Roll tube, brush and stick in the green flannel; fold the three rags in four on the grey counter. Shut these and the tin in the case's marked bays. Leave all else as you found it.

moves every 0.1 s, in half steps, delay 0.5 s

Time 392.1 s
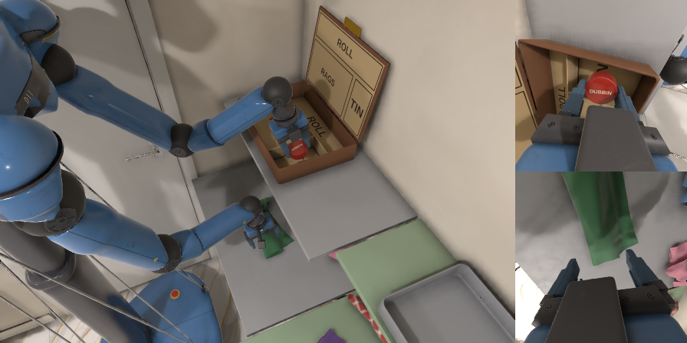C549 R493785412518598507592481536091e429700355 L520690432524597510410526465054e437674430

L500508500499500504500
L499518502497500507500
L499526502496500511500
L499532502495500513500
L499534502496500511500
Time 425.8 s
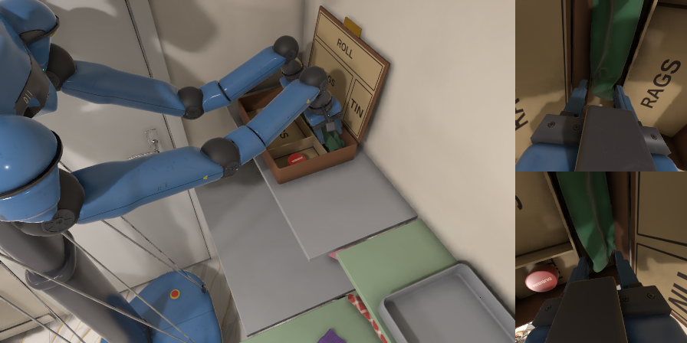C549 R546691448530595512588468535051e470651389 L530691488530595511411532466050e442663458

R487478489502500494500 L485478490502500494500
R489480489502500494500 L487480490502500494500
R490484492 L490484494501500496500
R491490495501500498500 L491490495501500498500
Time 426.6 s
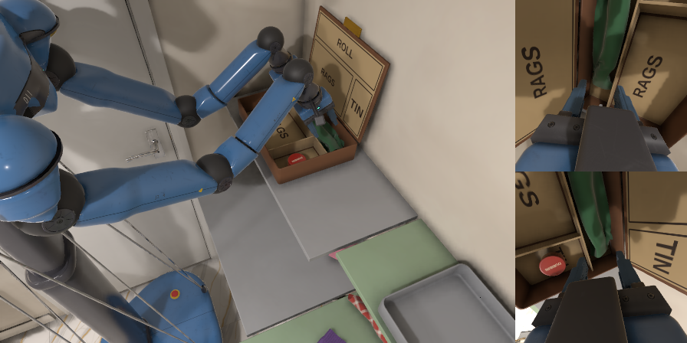C549 R540680444538591515585459533055e465661386 L524680485538591515415541468053e438669456

L500498500
hold
R498498499
hold
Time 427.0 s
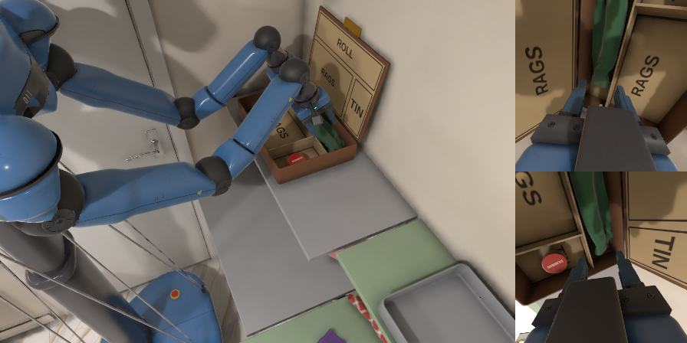C549 R539679443539591516585458533055e464662386 L523679484539591515415542468053e437670456

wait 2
R484492485504504495500 L484494487500496494500
R465486469508508490500 L463486473499490487500
R446482456511512487500 L446482457498488482500
R434480444517516485500 L432482448498486478500
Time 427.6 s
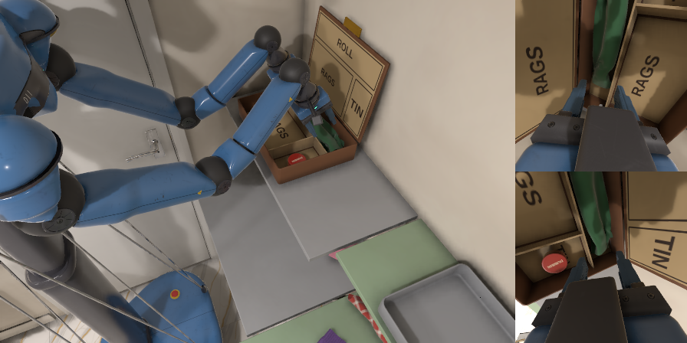C549 R539679443539591516585458533055e464662386 L523678484539591515415542468053e437670456

R430484438517516483500 L429486446499484476500
R432488437517516485500 L430490449498484478500
R435494440517516485500 L432494450496484477500
R438498439517518485500 L433498452496482477500
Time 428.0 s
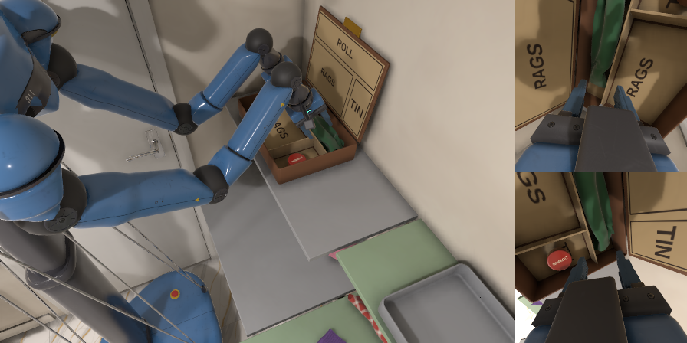C549 R535677439544588518584453528055e461668384 L519677481544588517420547463053e434674454

R434504438520520488500 L428504453493482478500
R428510436523520492500 L423510451489482479500
R424518432524518494500 L419520449486482480500
R424526432523518496500 L419526449486482482500
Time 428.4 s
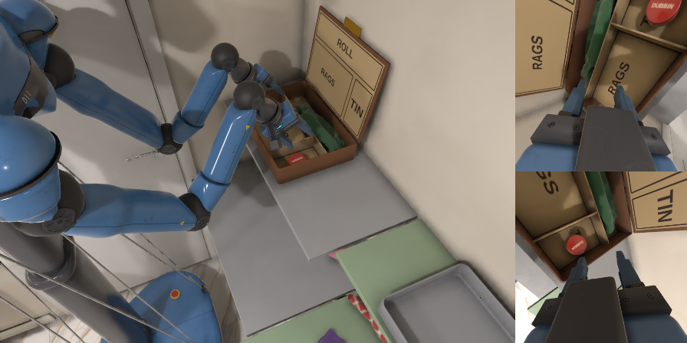C549 R520673426557579523579440511055e449683375 L503674469557579521434560454053e421687446

R435532436523520496500 L428532455486480482500
R449538444523520496500 L440538466486480482500
R469542454521520502500 L460542480484480487500
R485544462521520508500 L473546492479480492500
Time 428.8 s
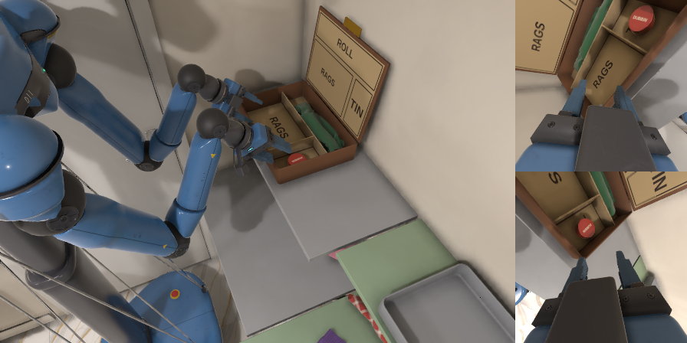C549 R505675412566570526574434490055e435696363 L487675458567570525453566442053e403698439

R494552466518522514500 L480552503477480498500
R497558469517522517500 L481558510476480501500
R497562469517522517500 L480564514473480502500
R495564468519522518500 L478564517474478501500
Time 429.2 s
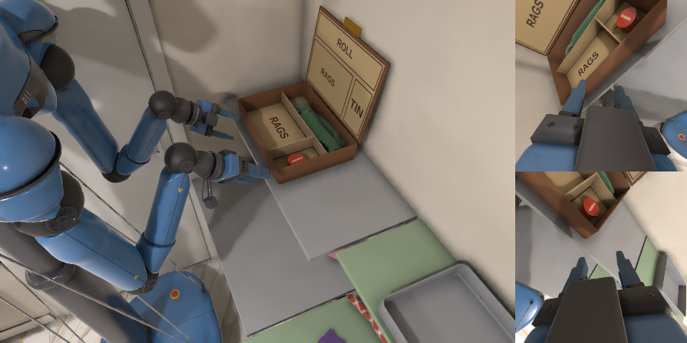C549 R491682399572563528569435468055e416704343 L472683449572563528472565429053e378704434

R496564471519522518500 L478564519476478501500
R499562474517522517500 L479562520476480501500
R502560477517522517500 L485560522474478501500
R506558479518522515500 L490558526477478499500
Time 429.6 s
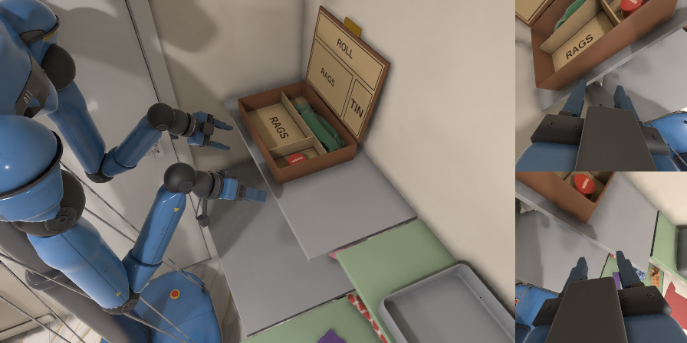C549 R490694391570567525568449448055e406705332 L467694450569567528485551415053e365704434

R510554480518522514500 L494554528477476499500
R514552482518524514497 L494552528477476498500
R517548485516524513500 L497548531480476496500
R518546488517524511500 L500546534479476498497
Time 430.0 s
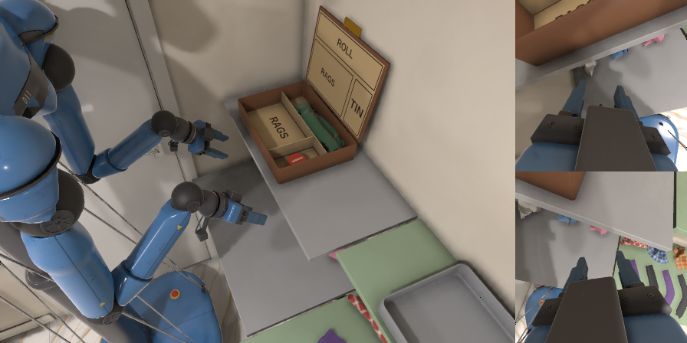C549 R489708385565573524563466430055e399704326 L463709454564572525500533406053e355704433

R519542490515522510497 L503540536481478499500
R518536492513520510500 L505536532484480498500
R517526496510514508500 L504526523488484498500
R512516496507510505500 L502516516492490499500
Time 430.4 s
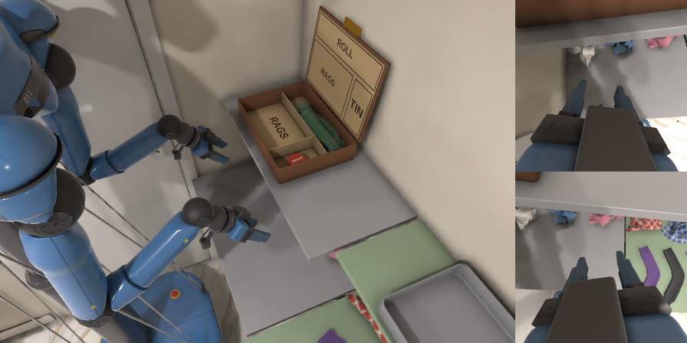C549 R492720381560576523552484416055e395703324 L461721461561576523518516403053e352703431

L501508509
R498502499
R498500499
hold
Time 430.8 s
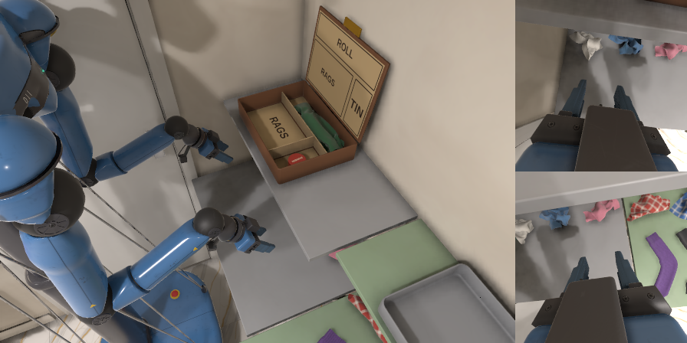C549 R496729379558578522539497408051e395703326 L462730468558578522533502406051e354703429

hold
hold
hold
hold
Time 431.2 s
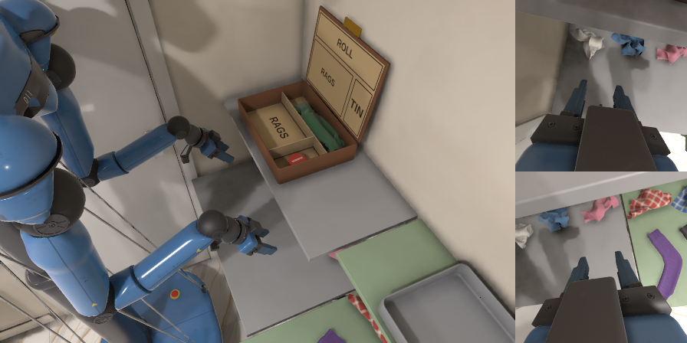C549 R497731379558579522536500407051e396703327 L462731470558579522536500407050e355703429

R500504500 L500504500
R500516500e502516501 L500516500e500516500
R500528500e502532501 L498528499e500532500
R500536500e502542501 L500536500e500540500
R500544500e500540500 L502544501e500540500
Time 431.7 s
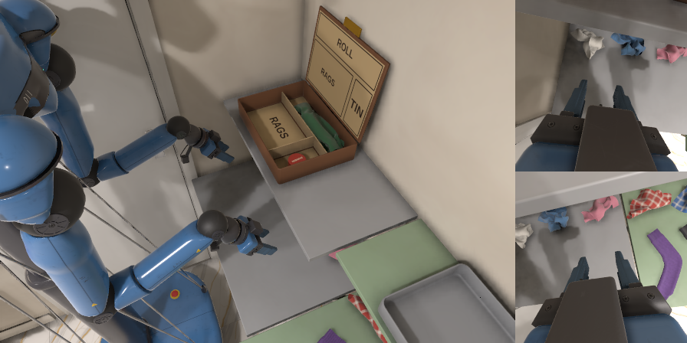C549 R497731379558579522536499407051e396703327 L462731470558579522536500407050e355703429

R500552500e498540499 L500552500e498540499
R500548500e498540499 L498548499e496540499
R498542499e500540500 L498542499e498540499
R498536499e502540501 L500536500e500540500
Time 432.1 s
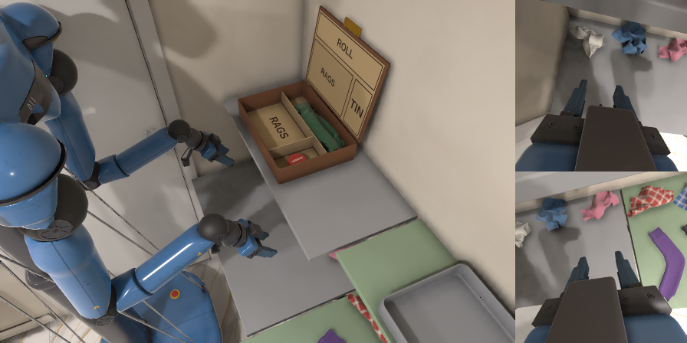C549 R497735378558579522536499407051e396707327 L462736469558579522536500407050e355707429

R500536500e502540501 L500538500e502540501
R502540501e502540501 L500540500e500540500
R500540500e502540501 L500538500e500540500
R500538500e500540500 L500538500e500540500
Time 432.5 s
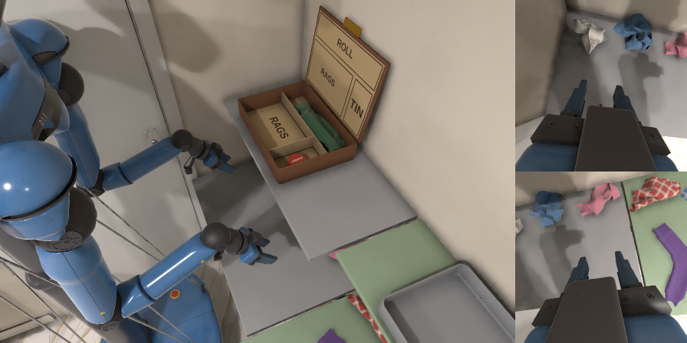C549 R497746379558579522536499407051e395716327 L462747469558579522536500407050e355716429

R500540500e500540500 L500540500e500540500
R500540500e500540500 L500542500e500540500
R500538500e500540500 L500540500e500540500
R500538500e500540500 L500536500e500540500
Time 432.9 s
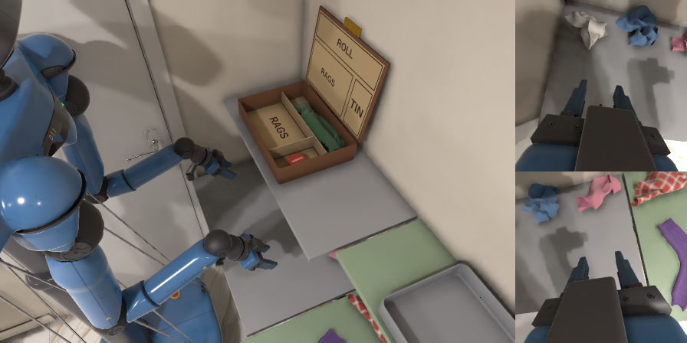C549 R497755379558579522536499407051e395725327 L462755469558579522536500407050e355725429

R500538500e500540500 L500536500e500540500
R498538499e500540500 L500538500e500540500
R498538499e500540500 L500540500e500540500
R500538500e502540501 L500538500e500540500
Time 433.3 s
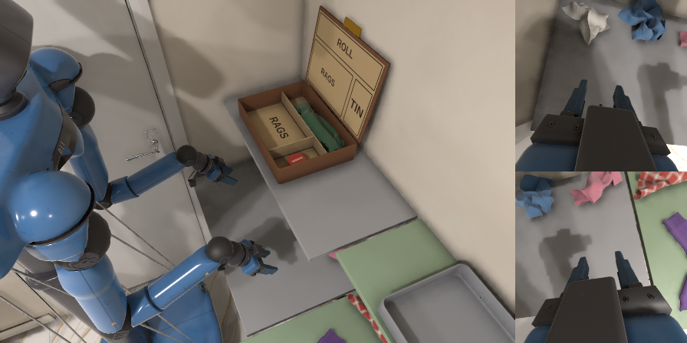C549 R497764379558579522536499407051e395734327 L462764469558579522536500407050e355733429

R500530500e504540501 L500530500e502540501
R500518500e504532501 L500518500e502532501
hold
hold
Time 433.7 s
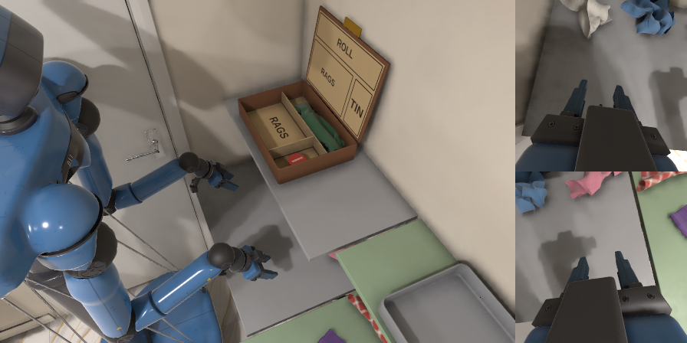C549 R497773378558579522536499407051e395742327 L462773469558579522536500407050e355742429

hold
hold
hold
L519504496499500502500
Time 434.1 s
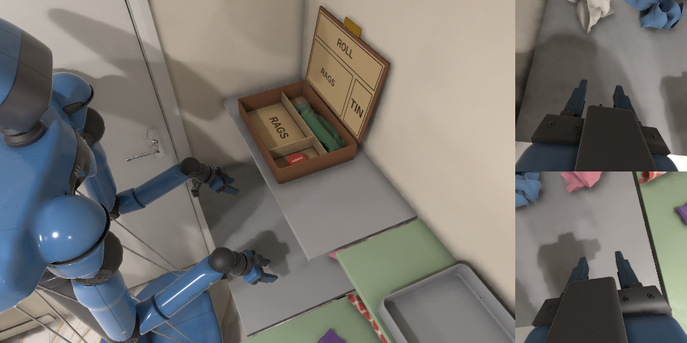C549 R497778379558579522536499407051e396751327 L462779469558579522536500407050e355751429

L542508493499500504497
L562512490499500504500
L574516486498500506500
L579518485498500506500
L580516486498500506500
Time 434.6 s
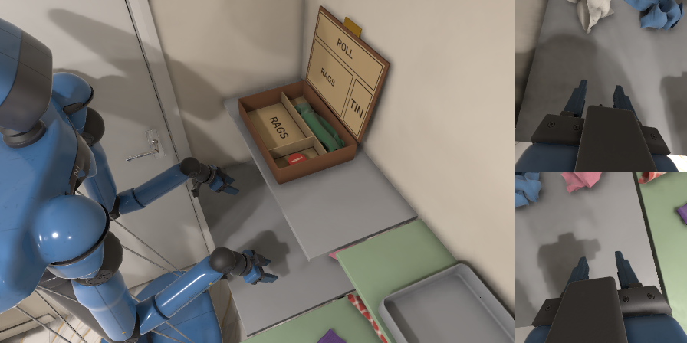C549 R497778379558579522536499407051e396751327 L462778469558579522536500407050e355751429

L580516488498500506500
L579518490498500506500
L580518493498500506497
L580518493498500506496
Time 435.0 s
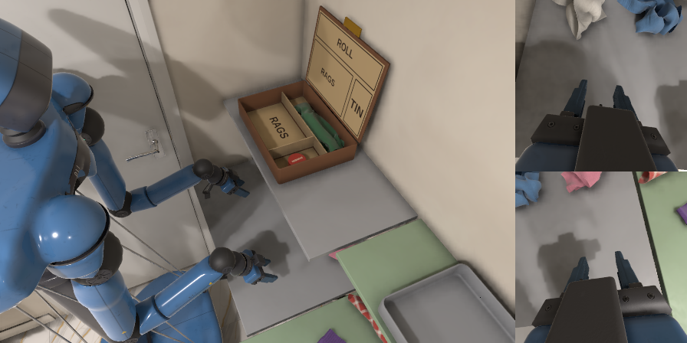C549 R497778379558579522536499407051e396751327 L474781467555581521536500407050e367752434

L579518494495500507500
L577520496495500507500
L571518495498500506500
L560516495498500506500
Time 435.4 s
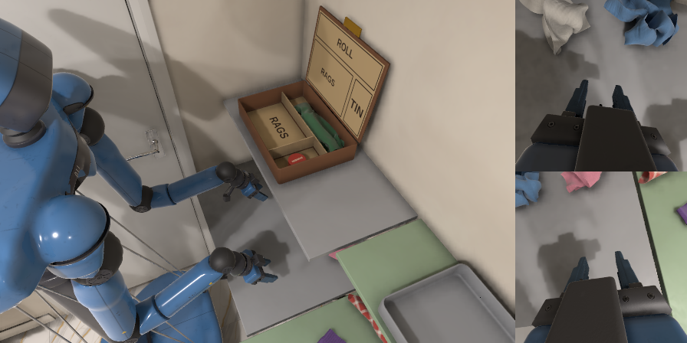C549 R497778379558579522536499407051e396751327 L492785465551583520536500407047e385750438

L546512498
L530508499499500502500
L515502499
hold
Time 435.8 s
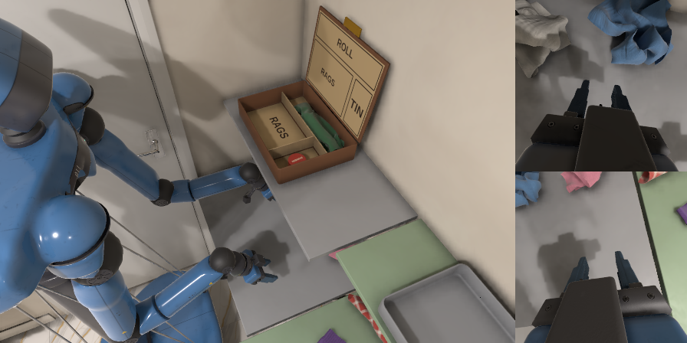C549 R497778379558579522536499407051e396751327 L510790463547587518537500407043e404745440

hold
hold
L504504501500502500497
L508508501
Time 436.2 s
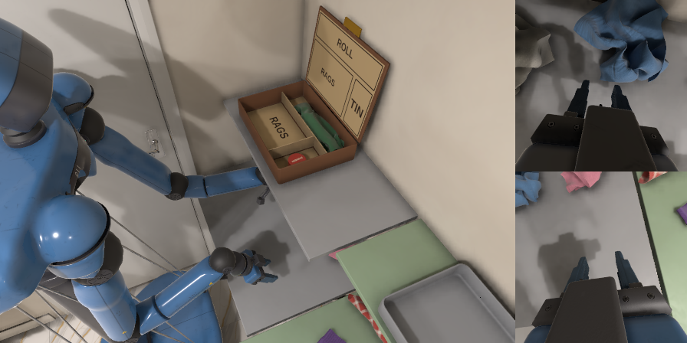C549 R497778379558579522536499407051e396751327 L521793463544588517537500407043e416739441

L514512503
L516514504
L516514504
L514512501
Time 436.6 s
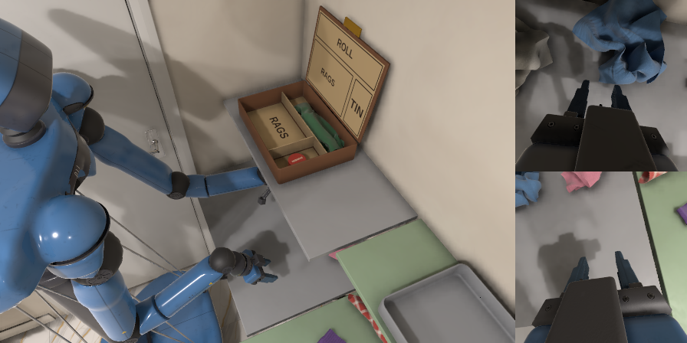C549 R497778379558579522536499407051e396751327 L522793463544588517536500407043e417738441

L510510502
L508504501
L504502501
hold
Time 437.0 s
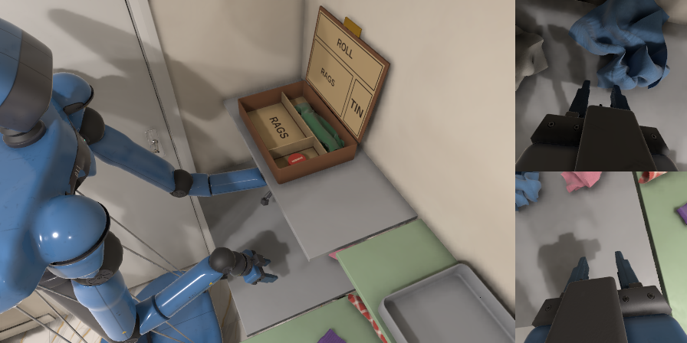C549 R497778379558579522536499407051e396751327 L525796464544588517536500407040e420736442

hold
hold
L500500500499500502460
hold
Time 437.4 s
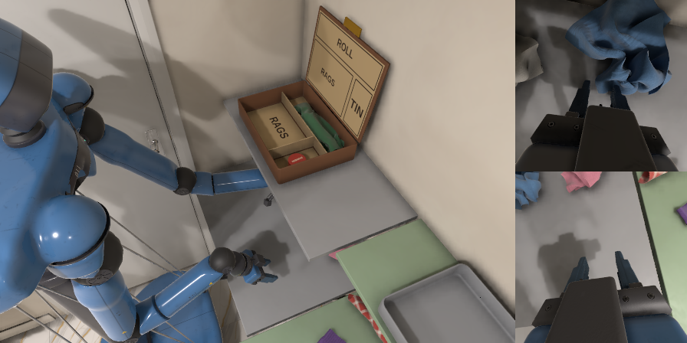C549 R497778379558579522536499407051e396751327 L527797464544588517536500407040e423734442

L500498500
hold
hold
hold
hold
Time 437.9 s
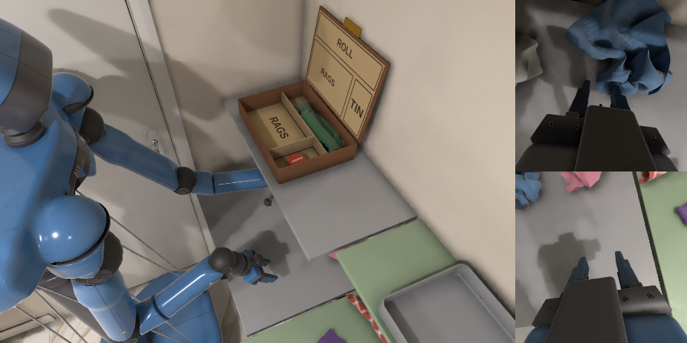C549 R497778379558579522536499407051e396751327 L527798464543589517536500407040e423734442

hold
hold
hold
R497502501498492499500 L496488499501500498500
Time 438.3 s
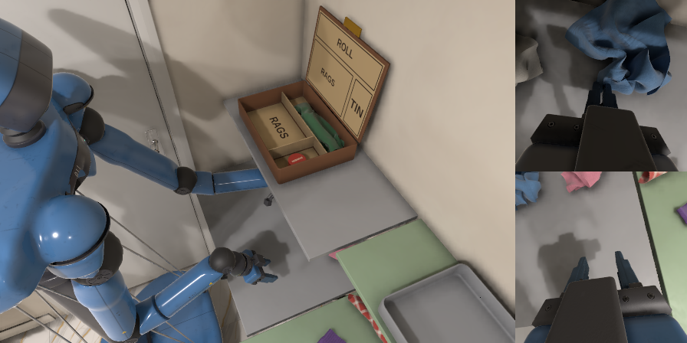C549 R497778379558579522536499407051e396751327 L527797464543589517536500407003e423733442

R497504503494484498500 L493476495501500496500
R494504504491476496500 L486468492501500496500
R492504503488470493500 L478460491500500494500
R492504503488466493500 L470458488500500494500
R492506505488466493500 L466458487502500494500
R492506505488468491500 L463460486504500495500
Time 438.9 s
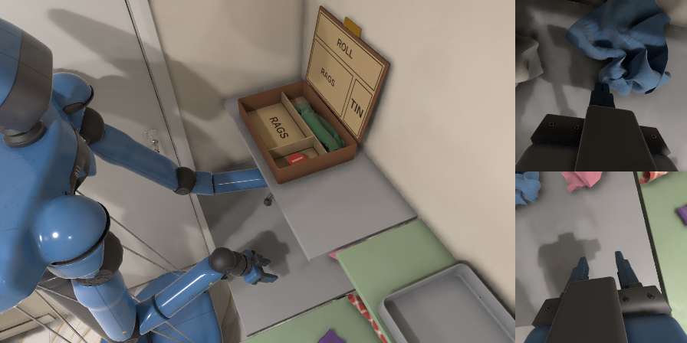C549 R497778379557579523538499408051e396751327 L527796464544588517536500407002e423734442

R492506505488468491500 L458462481502500494500
R492504505488466491500 L452464479502500494500
R491504507488466491500 L446464479502500494500
R491504507488468491500 L444464478503500493500
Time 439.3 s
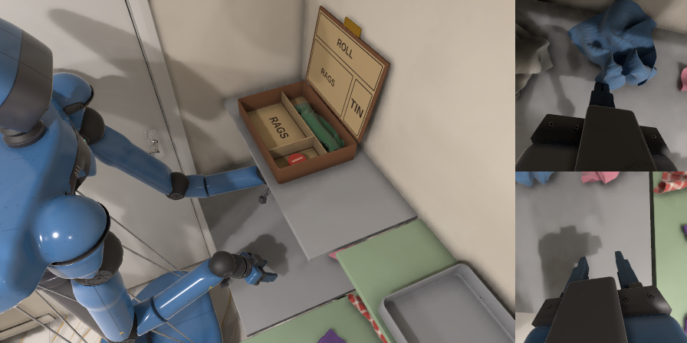C549 R496779380555579529557490419051e394751327 L522788462548586517536499407002e415739441

R492504505488468491497 L445466476503500493500
R492506505488468491500 L445470476502500494500
R492506505491470490500 L444470478501500496500
R490504505494474489500 L444472478502500494500
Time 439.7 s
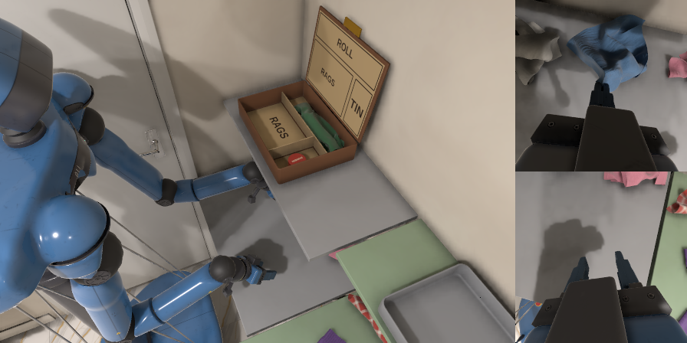C549 R494781381552578535575478437051e392750326 L513780458551584519536500407002e404745438

R489504506494474489496 L442472478502500494500
R489504506494474489500 L440472477502500494500
R489504506494474489500 L438474476501500496500
R489504506494476489500 L439476474501500496500
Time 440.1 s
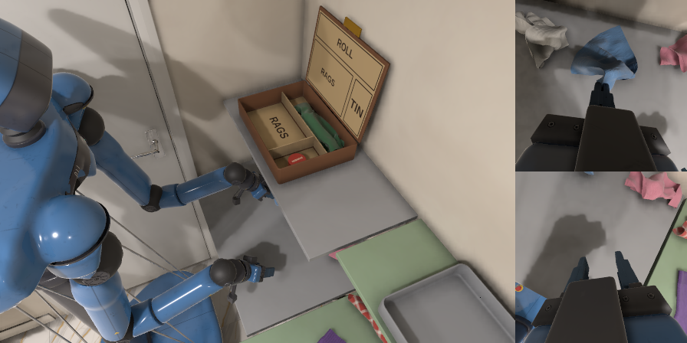C549 R492782382548578541586468460049e392750327 L500772453556580521536500407002e392749436

R492504505494476489497 L439476474502500494500
R492504505495476490500 L444480478502500494500
R492504505495480492500 L452484481501500496500
R494502504496486494500 L463488486501500498500
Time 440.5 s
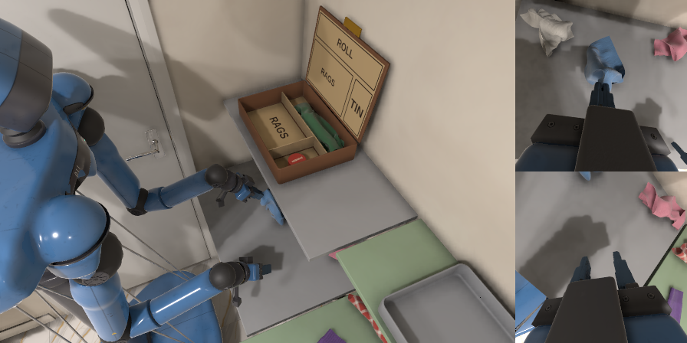C549 R490783384545576546589459480044e390750326 L487766448559578522536500407002e379751434

R497500503498490495500 L474490490501500498500
R497500501 L487496495
L496500499
hold
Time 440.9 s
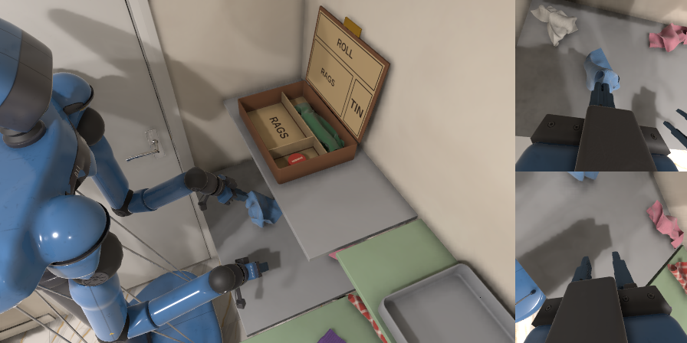C549 R488784385543575551587451498041e388750326 L474760443562575523535500407002e366752435

hold
R500498500 L500498500
R500490500e500492500 L500490500e500490500
R500478500e500478500 L500478500e500478500
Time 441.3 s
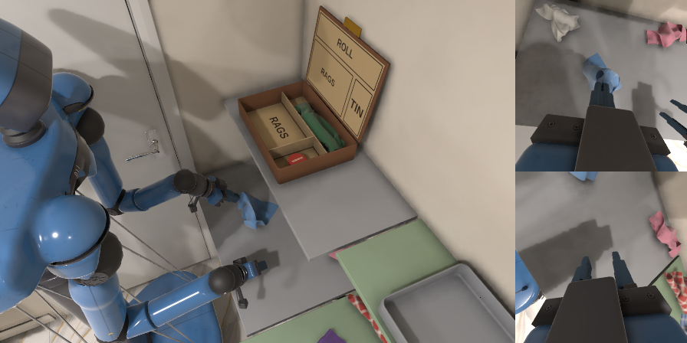C549 R486784385541574553585448506041e388749326 L468759440563574524536500407002e360752435

R500466500e500466500 L500466500e500466500
R500456500e502460501 L500456500e502460501
R500446500e502458501 L500446500e506458500
R500452500e502458501 L500452500e504458500
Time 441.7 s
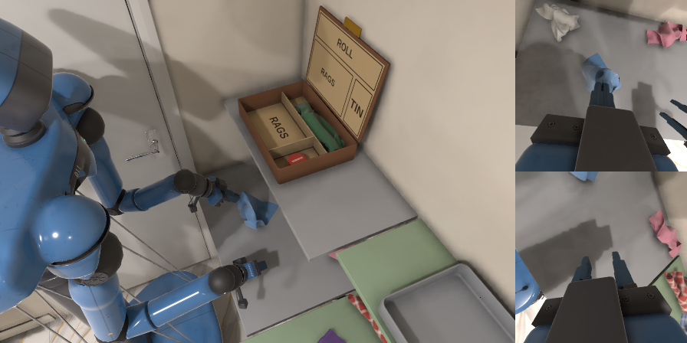C549 R486784385541574553585448506041e388749326 L468758440563574524536500407002e360752435

R500458500e500460500 L500456500e500460500
R500462500e500460500 L498462499e497460501
R500460500e500460500 L498462499e498460499
R500460500e500460500 L500460500e500460500
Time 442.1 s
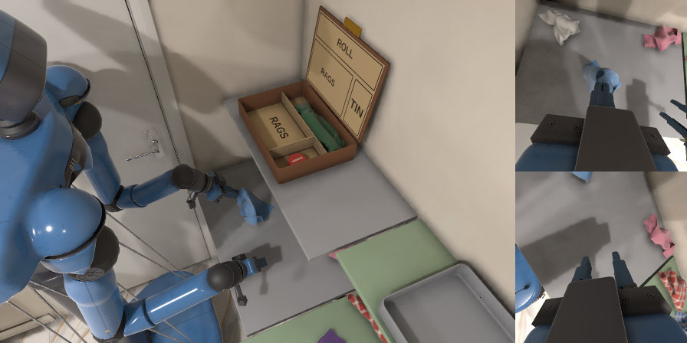C549 R486777385541574553585448506041e388743326 L468751440563574524536500407002e361745435

R500460500e500460500 L500458500e500460500
R500460500e500460500 L500460500e500460500
R500460500e500460500 L500462500e500460500
R500460500e500460500 L500460500e500460500
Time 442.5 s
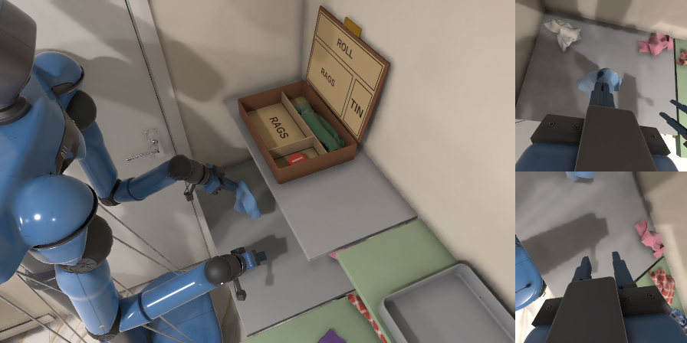C549 R487767385541574553585448506041e388734326 L468741440563574524536499407002e361736435

R498462499e500460500 L500460500e500460500
R498462499e500460500 L500462500e498460499
R500462500e500460500 L500462500e497460501
R500468500e500460500 L500468500e496458500
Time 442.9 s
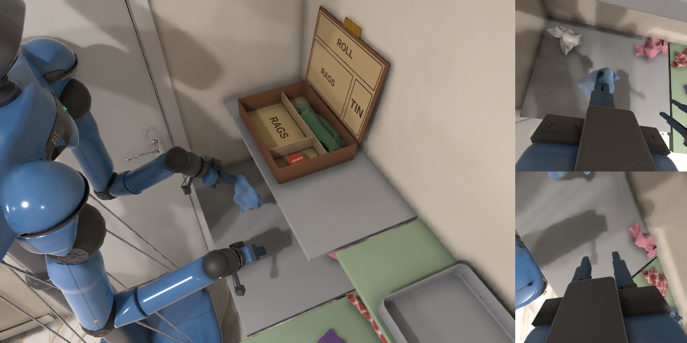C549 R487758385541574553585448506041e388725326 L468732440563574524536499407002e361727435

R500478500e498466499 L500478500e493466502
hold
hold
hold
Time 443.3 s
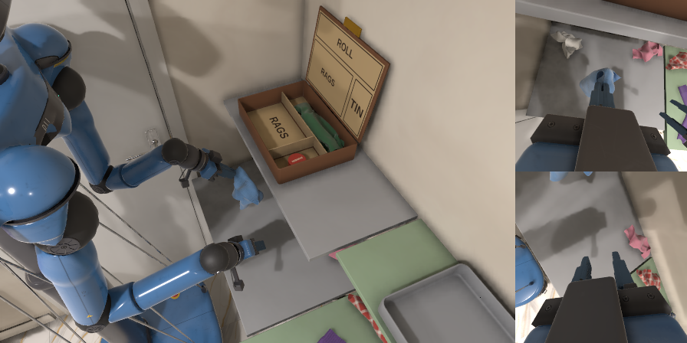C549 R486749385541574553585448506041e388716326 L468723440563574524536500407002e361718435

hold
hold
hold
hold
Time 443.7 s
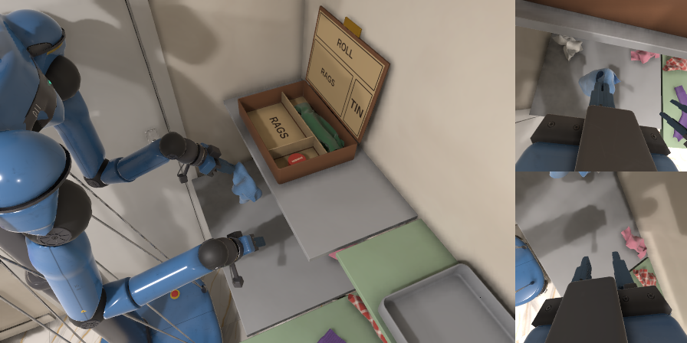C549 R486745385541574553585448506041e388709326 L468719440563574524536500407002e360711435

hold
hold
R499502508507498505503
R501506515515496510509
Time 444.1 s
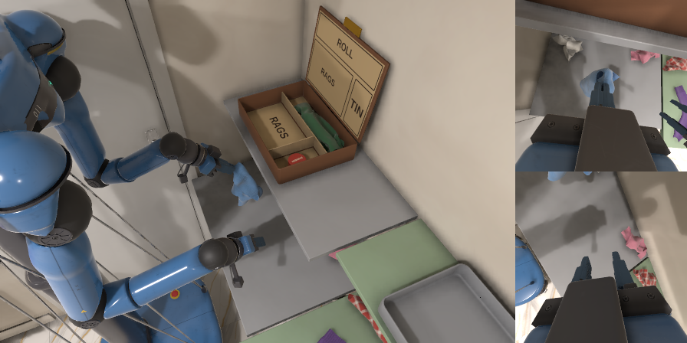C549 R487745385541574553585448506041e388709326 L468719440563574524536500407002e360712435

R502510522522494515500
R502510529526494516516
R501512530530492518500
R502510529530492518506
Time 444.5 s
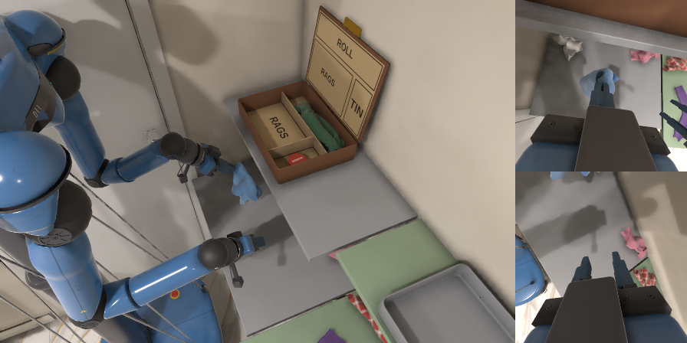C549 R486745385541574553585448506041e388709326 L468719440563574524536499407002e360712435

R502510529529494520500
R500510528529494520505
R501508524526494516500
R503506520522494515500
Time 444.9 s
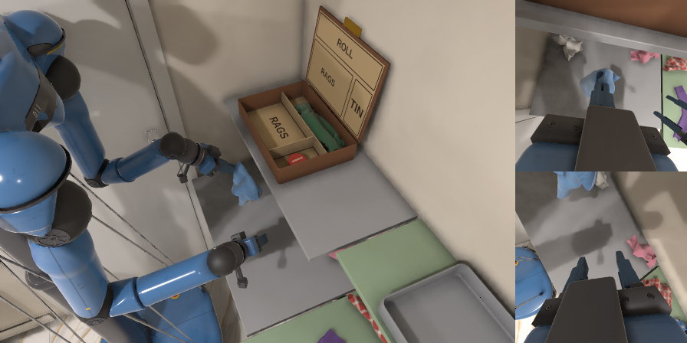C549 R487747390532569565590456502057e391710329 L468719440563574524536500407002e360712435

R501504515517494511500
R500504511512496507500
hold
R499500502500500500503
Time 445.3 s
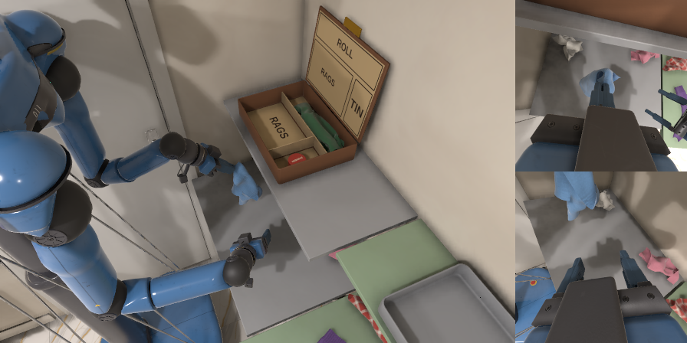C549 R487749397519556581595470499068e398712332 L468719440563574524536500407002e360712435

hold
hold
hold
hold
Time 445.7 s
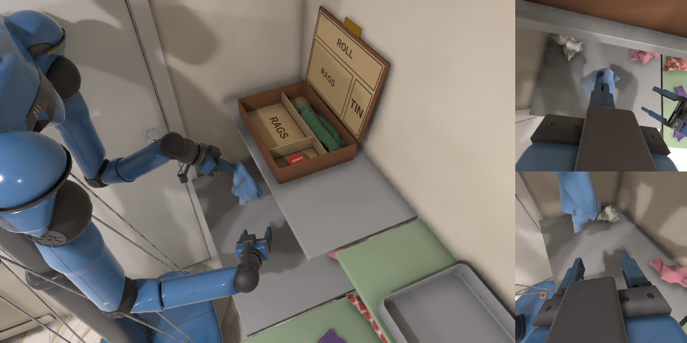C549 R487751400511545588598478499068e403712333 L468719440563574524536500407002e360712435

hold
hold
R495502509499498502495 L494504498
R490504520497496503489 L491508496
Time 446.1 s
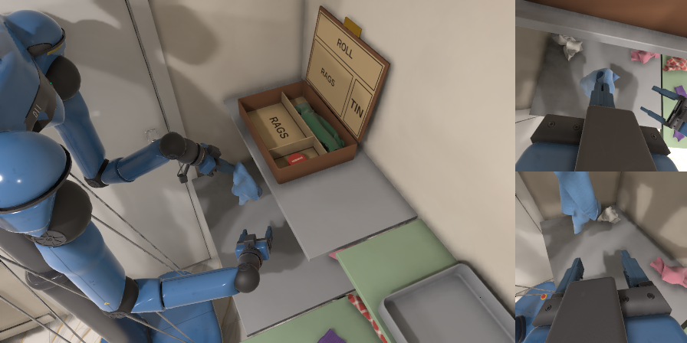C549 R487751401511545588598478499071e403712333 L468719440563574524536499407002e360712435

R488506532494492504500 L489514496
R486506537494490504489 L485518494
R485506539494490504500 L483520493
R482508540493490506494 L485520494
R482508540493488506500 L485520494
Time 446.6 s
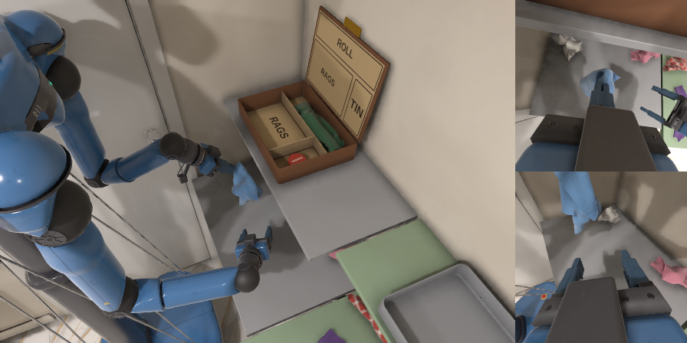C549 R487751401510546588598479500071e404712333 L467719440563574524536500407002e360712436

R483508538494488504495 L483518493500498500500
R484506535494490504500 L485516494
R487504529494492504500 L489514496
R489504522495494502500 L491512496
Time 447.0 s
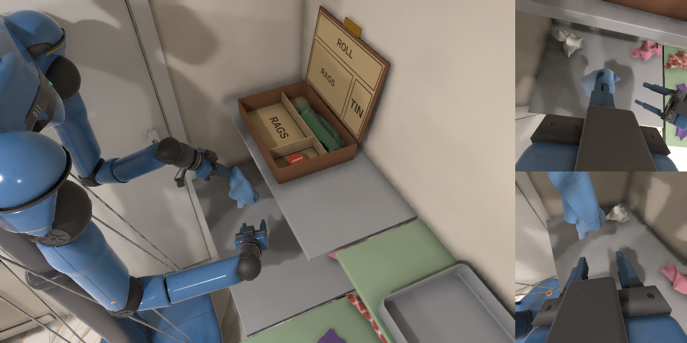C549 R484752409503550587598482507053e407712333 L464723439563574524536500407002e355711437

R494502515497496501500 L493508497
R497500507
R499500502500500500497
R500500500500500500497
